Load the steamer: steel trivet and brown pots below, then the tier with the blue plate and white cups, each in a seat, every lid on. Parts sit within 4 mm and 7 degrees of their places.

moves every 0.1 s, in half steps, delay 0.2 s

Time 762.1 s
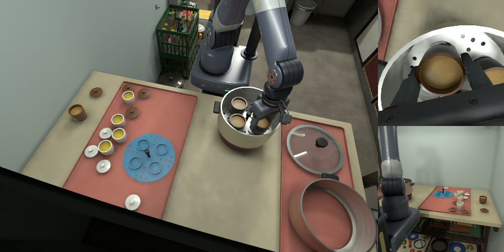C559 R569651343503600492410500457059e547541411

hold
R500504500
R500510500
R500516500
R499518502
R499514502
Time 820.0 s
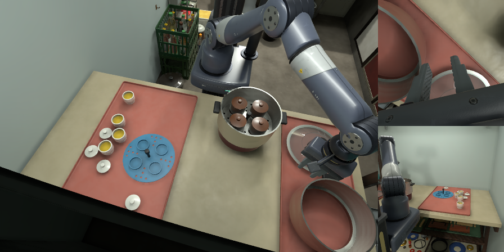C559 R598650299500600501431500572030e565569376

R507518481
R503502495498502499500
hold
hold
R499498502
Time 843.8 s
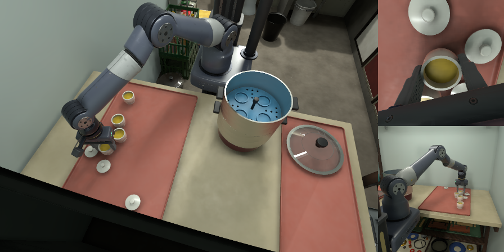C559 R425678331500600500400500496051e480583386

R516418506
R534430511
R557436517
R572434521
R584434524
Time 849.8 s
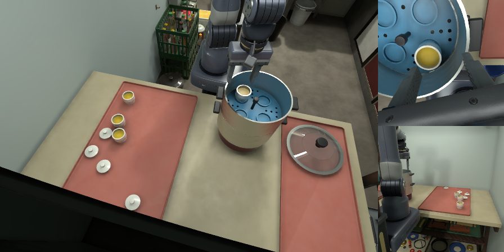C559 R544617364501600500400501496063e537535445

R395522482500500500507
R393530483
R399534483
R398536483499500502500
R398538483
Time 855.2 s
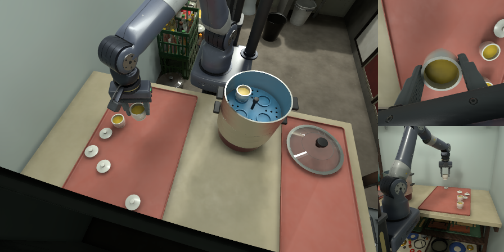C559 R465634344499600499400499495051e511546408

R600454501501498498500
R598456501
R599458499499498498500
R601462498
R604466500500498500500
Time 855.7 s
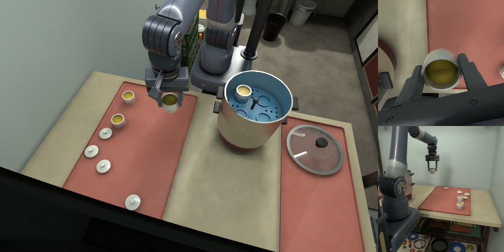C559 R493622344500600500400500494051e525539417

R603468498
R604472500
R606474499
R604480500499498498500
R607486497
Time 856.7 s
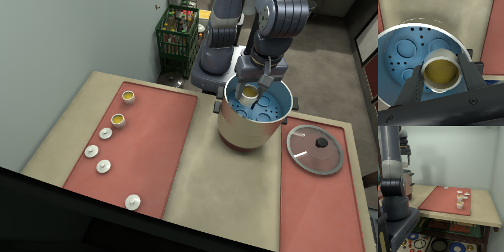C559 R551612343499600500400499491051e539537426

R564574498
R539576499
R516564499500498500500
R502536501
R498510501
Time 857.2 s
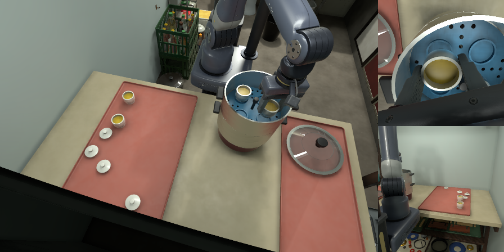C559 R569629343500600500400500490051e544538419

hold
hold
R499504502
R499512502501500498500
R499516502
R498516501
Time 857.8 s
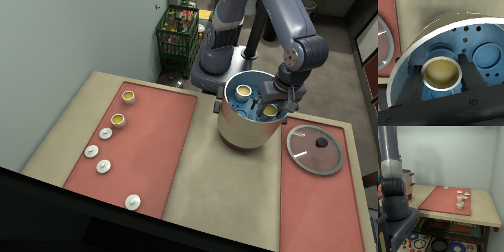C559 R569632343500600500401500490051e545539416

R498512501
R499508502500500500512
hold
hold
hold
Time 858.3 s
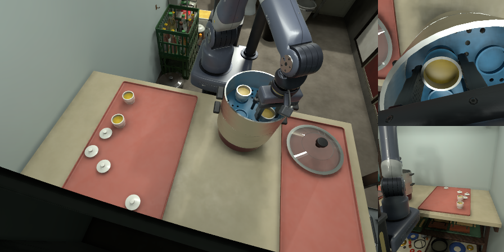C559 R569636343501600501401501490051e546540415

hold
hold
R498472501
R496442501500502500500
R480422504500508500500
R460418507500512500500
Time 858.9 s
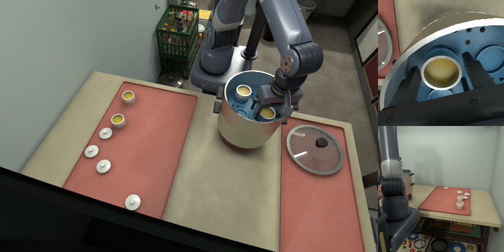C559 R569634343501600501401501490063e545539416

R432430511500514500500
R413452514500512500500
R397474517500512500500
R393492518500514500500
R390506517501514502500
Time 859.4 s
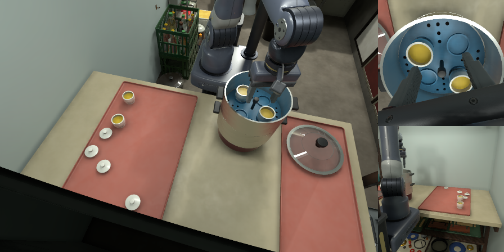C559 R556616345501600500400501499063e540537425

R390514517501514502507
R392520516501514502500
R393526518501514502500
R397530517500512500500
R395534517500512500500
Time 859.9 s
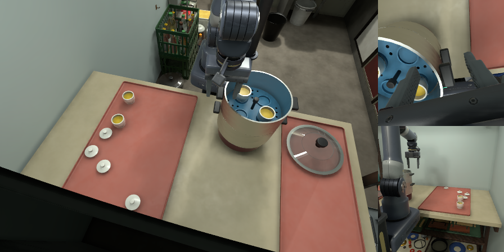C559 R526617349501600500401501512070e536536429

R398536514501514502500
R396538515501514502500
R401540516499514502500
R401542516499514502500
R402544515501512502500
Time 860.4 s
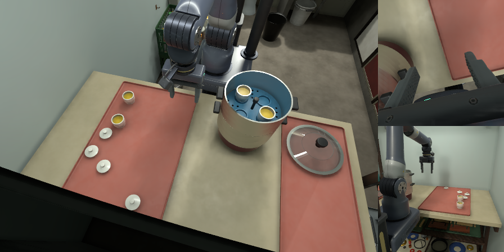C559 R498626353501600501403501525070e529537425

R402546513501512502500
R400548514500514500500
R404548515500514500500
R406550514501514502500
R406552514501514502500
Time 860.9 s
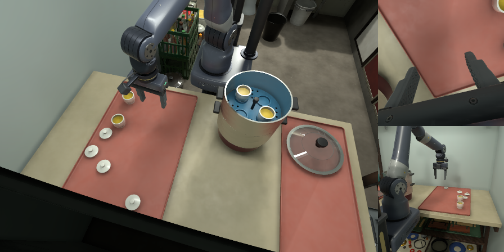C559 R471639357501600500407501537070e516541416

R406556514499514502500
R409558515499514502500
R413562514501512502500
R420564512500512500500
R440558509498510501500
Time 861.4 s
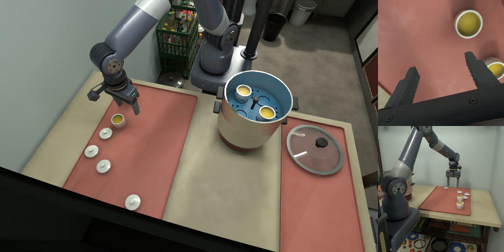C559 R445654361501600500413501549070e499551409

R462548507499508502500
R484526502501504502500
R496510501
hold
R502498501
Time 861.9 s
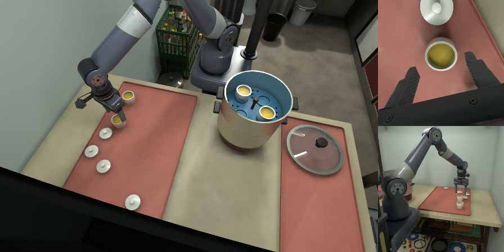C559 R431668362501600500417500556070e486561404

hold
hold
R502498501
hold
R502498501
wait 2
R498506499
R495518497
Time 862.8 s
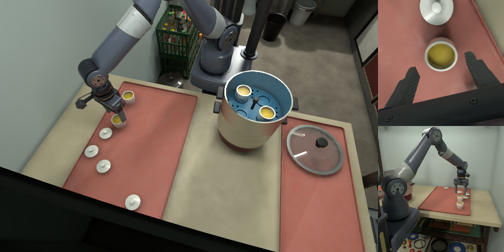C559 R431668363500600500417500556070e487560404

R498540499
R500554500500500500460
R502540501500500500460
R502518501500500500460
R500504500500500500460
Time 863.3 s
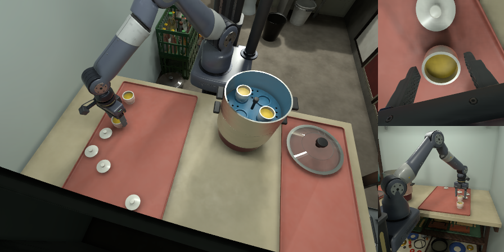C559 R431676362500600500417500556067e483564402

R500500500500500500460
R500500500498500501490
R501500502498500501490
R501500502500500500490
hold
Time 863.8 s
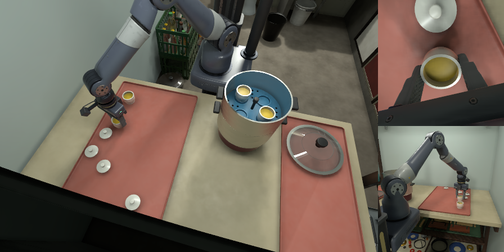C559 R431678362500600500417500556051e483565402

hold
R501474502
R503444503
R502418501
R504408501
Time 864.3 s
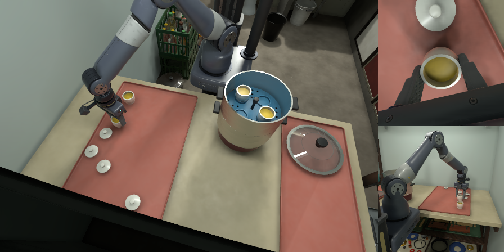C559 R431674362500600500417500556051e483565402

R518416499
R539430497
R560436493
R576434491
R587438490
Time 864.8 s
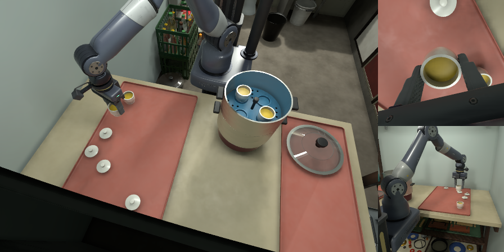C559 R436653362500600500417500556051e493555408

R588440489
R593440490
R593444490
R592448488
R594448488
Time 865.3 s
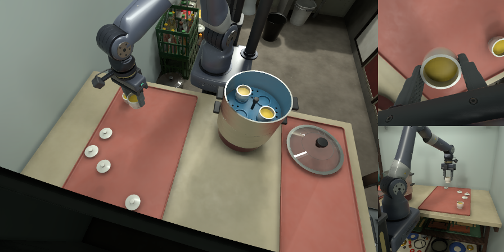C559 R460637359500600500417500556051e510543415

R594450488
R594452488
R594454488
R597454489
R597458489
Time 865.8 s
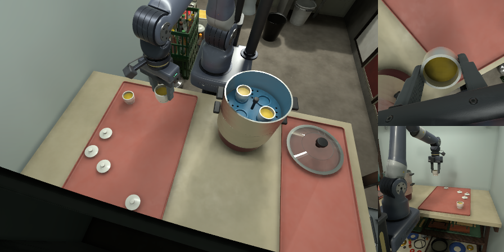C559 R486623355500600500417500556051e525538423

R600460486
R598464487
R600466486
R602470486
R601478484
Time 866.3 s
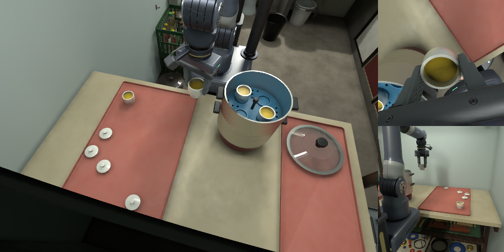C559 R513613352500600500417500556051e534536431

R602488486
R604500485
R592522486
R571544488
R543568492
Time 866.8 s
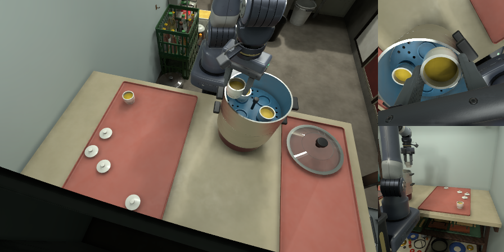C559 R541610348500600500417500555051e537536432

R520582496
R504578501
R501562502498500501500
R498534501
hold
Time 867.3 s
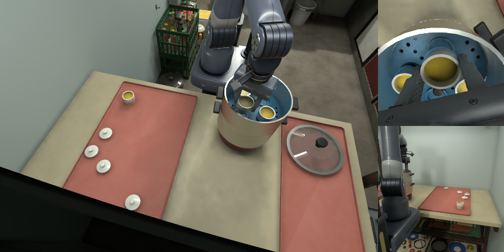C559 R550628347501600500417501556051e539537425

hold
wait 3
R496498501
hold
hold
hold
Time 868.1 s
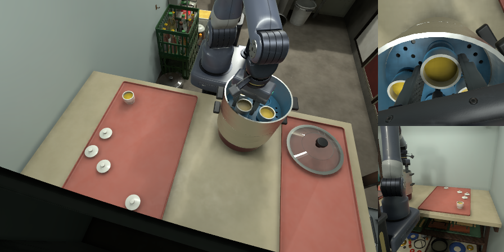C559 R549631347501600500417501556051e539537423

R498504501502500499500
R498510501501500498500
R500516500
R499518502
R499516502
R499510502500500500512
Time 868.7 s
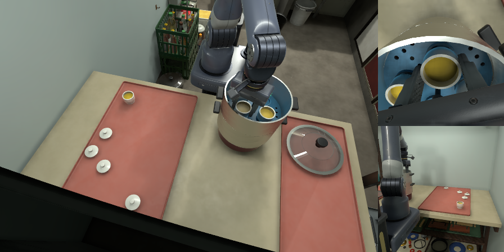C559 R549634347502600500417501556051e539537422

hold
hold
hold
hold
hold
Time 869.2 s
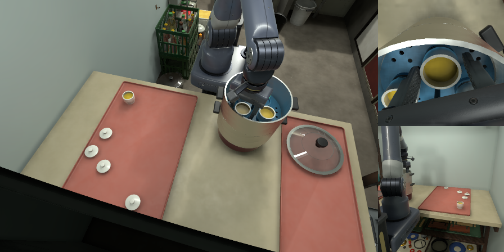C559 R549636347502600501417501556063e540538421

R498472501
R498444501
R491424507
R480422510
R455438519
R432460530
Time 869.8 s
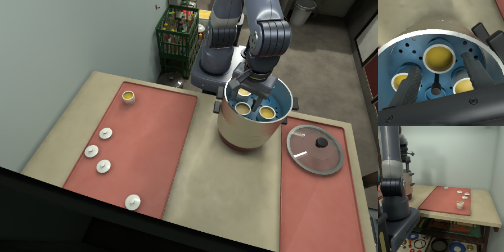C559 R548623348502600500417501556063e539537426

R411484540
R404500542
R402514542
R402522542501500502507
R404528542
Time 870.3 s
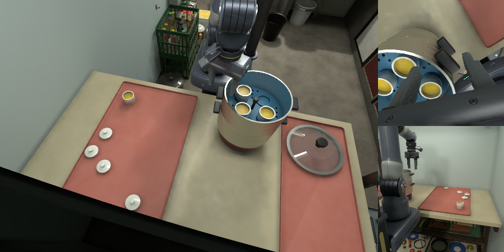C559 R527617356502600500417502556063e537535436

R404532542
R402536542
R406538541
R408540541
R407542539
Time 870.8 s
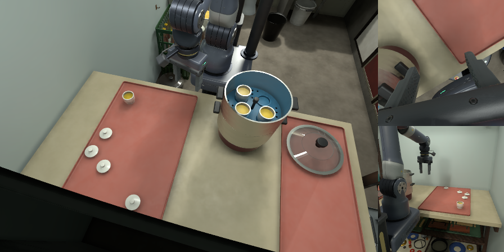C559 R501625367502600500417501556070e535535438

R407544539
R409546538
R409550538
R409552538
R411552538
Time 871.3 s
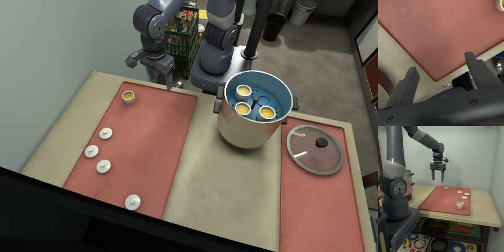C559 R476637378501600500417501556070e527536432

R411554538
R414556535
R414562535
R418564534
R426566531
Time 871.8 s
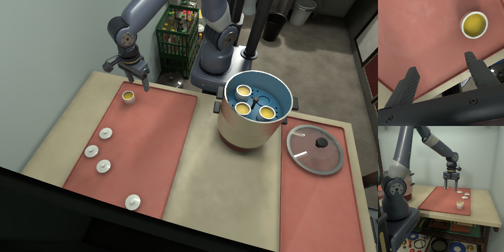C559 R452652388501600500417501556070e510541425

R444562524
R466550514
R483530505499500502500
hold
hold
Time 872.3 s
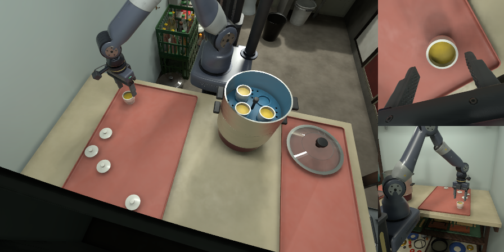C559 R437667394501600500417501556070e492550421

hold
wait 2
R502500501
R504500501
hold
hold
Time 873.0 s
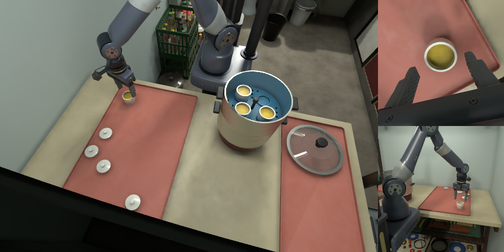C559 R437668395500600500417500556070e492550421

R500498500
hold
R498502499
R495512495
R495530495
R498552499
R500550500500500500460
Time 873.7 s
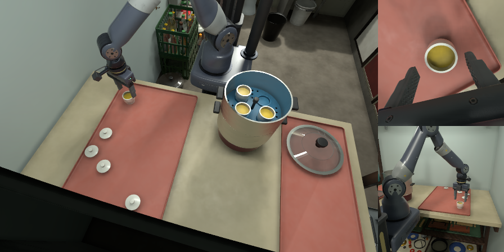C559 R436669394500600500417500556070e491551420

R502530499500500500460
R502510499500500500460
R502502501500500500460
R501498502500500500460
R501498502500500500490
